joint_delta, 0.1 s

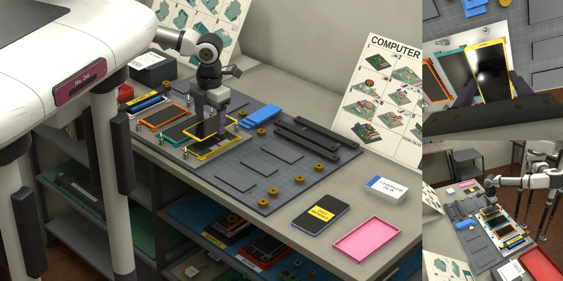R joints -51 104 96 124 82 77 -55, 635 -74 936, 1 0 -100, -29 -96 0, 71. Torso joints 672. Base. Camera -774 -891 1929, 73 42 -54, 49 -87 -2

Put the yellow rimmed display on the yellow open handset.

R511486528509528483480495 B500500500
